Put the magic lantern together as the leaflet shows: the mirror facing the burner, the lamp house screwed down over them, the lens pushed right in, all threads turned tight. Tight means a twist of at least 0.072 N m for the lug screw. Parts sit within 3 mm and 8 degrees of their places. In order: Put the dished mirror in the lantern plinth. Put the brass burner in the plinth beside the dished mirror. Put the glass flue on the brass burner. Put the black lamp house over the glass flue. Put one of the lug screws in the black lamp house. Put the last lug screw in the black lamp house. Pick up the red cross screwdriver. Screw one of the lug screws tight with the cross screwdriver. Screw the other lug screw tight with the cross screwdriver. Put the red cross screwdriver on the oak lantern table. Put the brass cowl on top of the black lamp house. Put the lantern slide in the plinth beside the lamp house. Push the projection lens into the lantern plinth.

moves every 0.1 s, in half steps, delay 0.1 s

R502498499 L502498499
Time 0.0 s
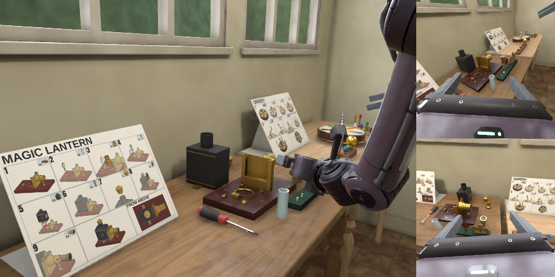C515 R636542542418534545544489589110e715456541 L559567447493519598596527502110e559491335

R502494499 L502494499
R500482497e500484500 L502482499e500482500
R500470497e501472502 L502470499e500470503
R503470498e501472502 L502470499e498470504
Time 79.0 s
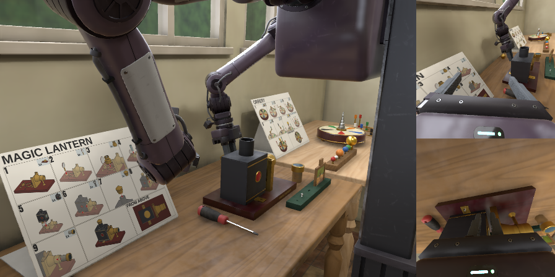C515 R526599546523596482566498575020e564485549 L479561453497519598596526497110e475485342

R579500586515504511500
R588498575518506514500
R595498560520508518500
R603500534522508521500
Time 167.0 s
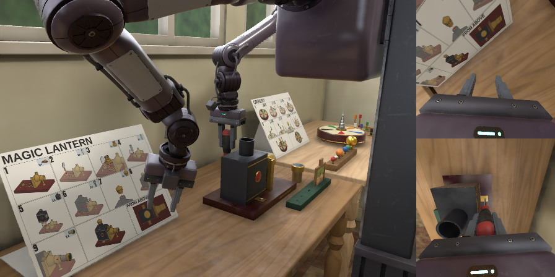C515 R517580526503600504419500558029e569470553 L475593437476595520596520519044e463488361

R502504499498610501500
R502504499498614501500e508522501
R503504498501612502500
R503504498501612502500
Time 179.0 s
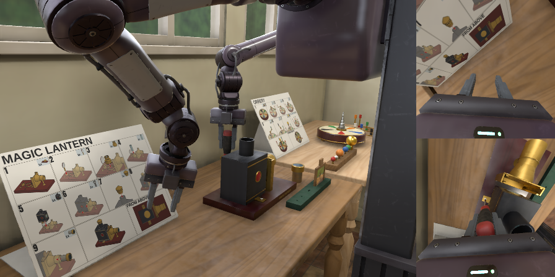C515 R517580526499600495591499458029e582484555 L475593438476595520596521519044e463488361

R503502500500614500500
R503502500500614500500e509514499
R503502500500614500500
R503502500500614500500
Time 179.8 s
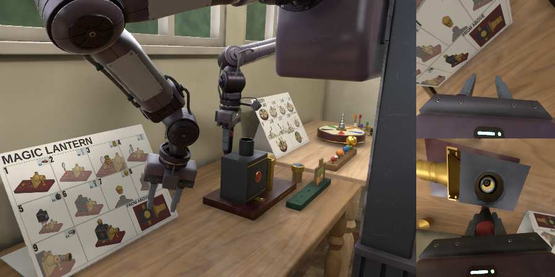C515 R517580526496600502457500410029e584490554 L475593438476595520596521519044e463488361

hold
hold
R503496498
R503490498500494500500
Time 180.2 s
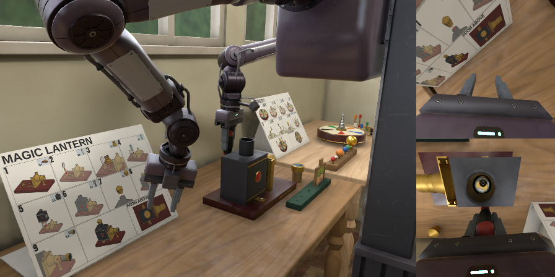C515 R517580526496600502448500414029e584490554 L475593438476595520596521519044e463488361

R502490499500454500500
R502494499500410500500
R503498498500392500500
R502498499500390500500e493482505
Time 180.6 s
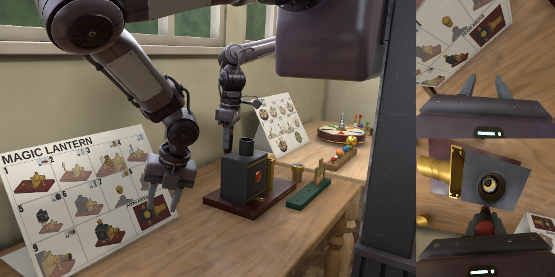C515 R517579526495600500492499400029e585488554 L475593438476595520596521519044e463488361

R503498500500388500500
R500498500500388500500
R502498499500388500500
R503498498501390502500e484480502
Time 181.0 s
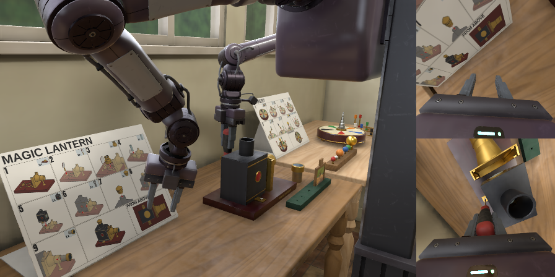C515 R517579526497600497562499422029e583485555 L475593438476595520596521519044e463488361

R502498499501390502500
R502498499500388500500
R504498499500388500500
R502498499500390500500
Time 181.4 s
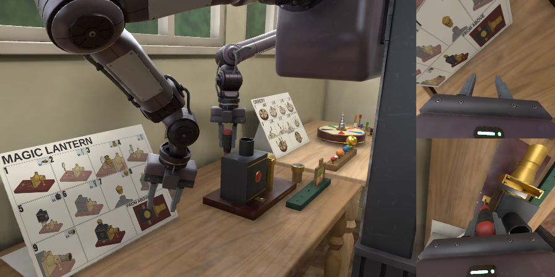C515 R517579526501600495600499506029e579481555 L475593438476595520596521519044e463488361

R502498499500390500500e473480497
R502498499500388500500
R503498500501388502500
R503498500500388500500
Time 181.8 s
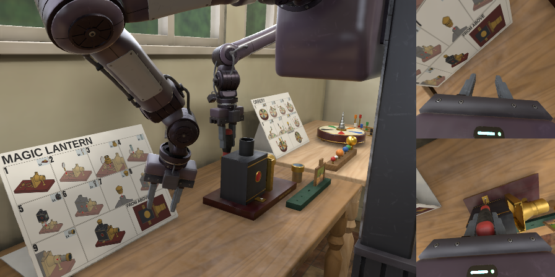C515 R517579526504600498561499579029e575477555 L475593438476595520596521519044e463488361

R502498499500390500500e478476496
R502498499498390501500
R502498499500388500500
R503498500500388500500
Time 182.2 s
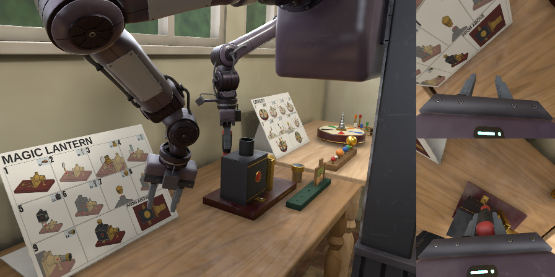C515 R517579526505600501491500600029e572473554 L475593437476595520596520519044e463489361

R503498498500390500500
R502500499500398500500e488478497
R503506500500436500500
R502510499500486500500
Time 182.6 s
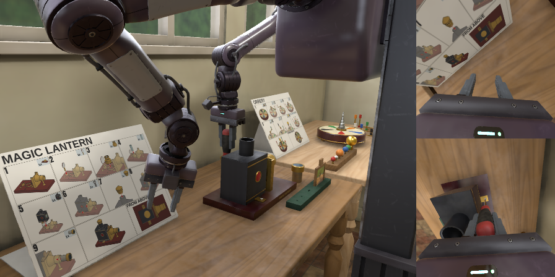C515 R517579526503600504420500560029e569469553 L475593438476595520596521519044e463488361

R503508498498542501500
R502502499498584501500
R502502499498604501500
R502502499500608500500
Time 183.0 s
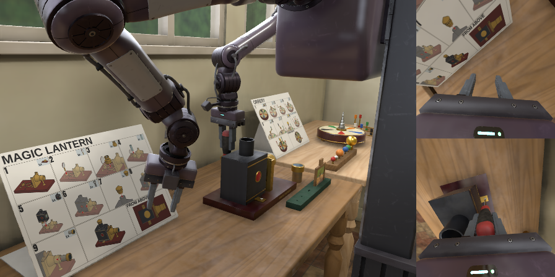C515 R517580526504600503444500583029e570472554 L475593437476595520596521519044e463488361

R503502498501608502500e508518501
R503502498501608502500
R502502499500608503500
R503502500498608501500
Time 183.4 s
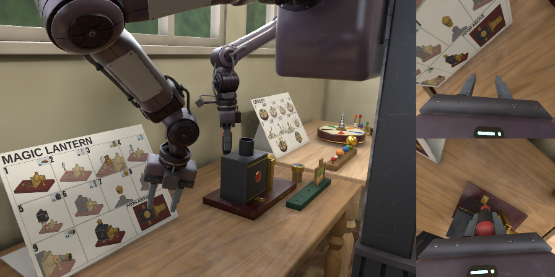C515 R517580526505600500522499598029e573476554 L475593437476595520596520519044e463488361

R502502499498608501500
R502502499500608500500
R502502499500608500500e516516501
R502502499500610500500
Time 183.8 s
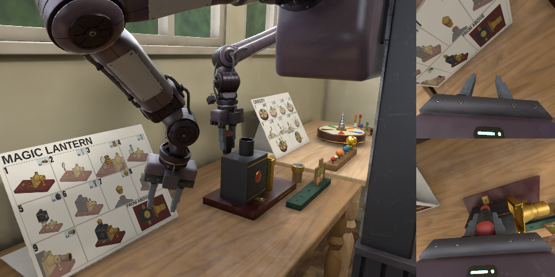C515 R517580526503600496586499551029e577480555 L475593438476595520596521519044e463488361

R502502499500608500500
R503502500500608500500
R503502500500608500500
R503502500500610500500e514514500
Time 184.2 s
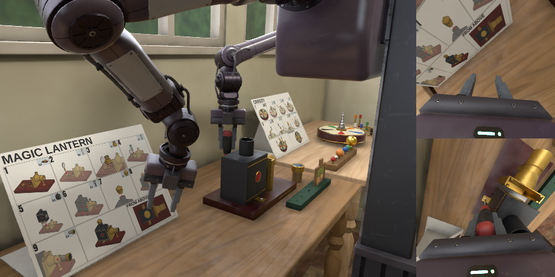C515 R517580526500600495598499483029e581483555 L475593437476595520596520519044e463488361

R503502500500610500500
R503502500500602500500
R503502500500564500500
R503502500500524500500
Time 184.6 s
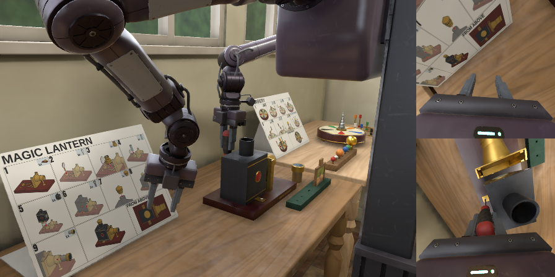C515 R517580526496600497557500418029e584487555 L475593437476595520596520519044e463488361

hold
hold
R502502499500496500500
R502500499500488500500
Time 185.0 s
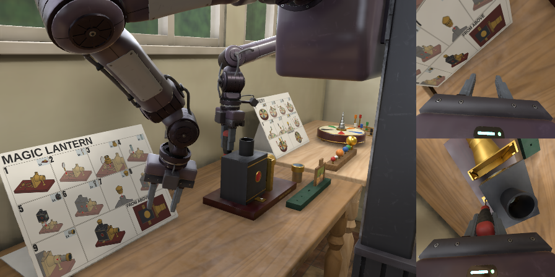C515 R517580526496600497549499413029e584487555 L475593437476595520596521519044e463488361

R502498499500490500500
R503496500
hold
R503496498
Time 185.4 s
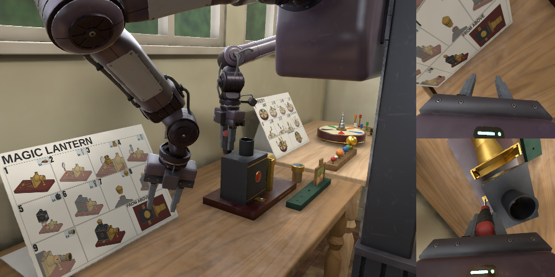C515 R517580526497600497555499416029e584487555 L475593438476595520596520519044e463488361

hold
hold
R502486499 L508490511499510488500
R498474497498496501500 L515478524501522477500
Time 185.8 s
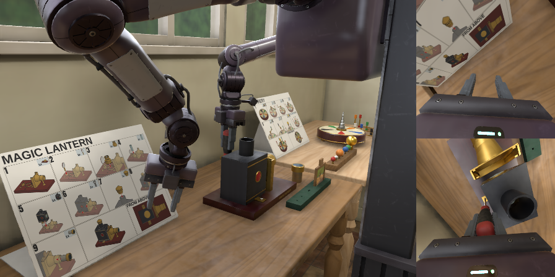C515 R517580526496600497554499416029e584487555 L475593438476595520596521519044e463488361

R476466480490478507500 L520466535502532469500
R455466461481458511500e476484500 L526460540505538462500
R448476448478448513500e469490498 L526454543509540461500
R454488442477444516500 L524454544512540462500
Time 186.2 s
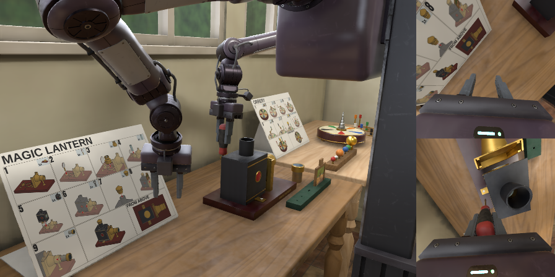C515 R510573520493599486572495431029e580484555 L480585446507596525600494493044e461484363

R465490437478444521500 L526454543515540462500
R475488437480446524500 L527452542518540460500
R482486434481446526500 L527450542521538460500
R488484435482446530500 L527452542524534461500
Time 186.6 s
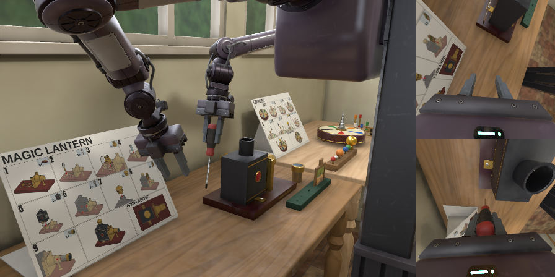C515 R503571508489594468593499463029e578485554 L484576454539588529589472465044e459483367

R495486435482448533500 L527454542526530461500
R504486433483448534500 L528456539528526460500
R513484432484450536500 L530468532526522464500
R518484433485454538500 L533480528521516470500
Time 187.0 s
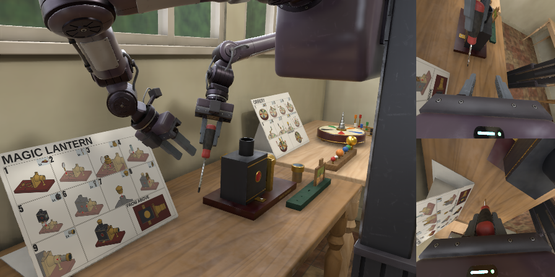C515 R501569493484585450598520502029e580487554 L489566464569565531567458439044e457484375

R523486439487460534500 L531492520512510482500
R527488449489468530500e516502501 L525502511506504491500
R522492465492480520500 L515504504
R514494478495488513500
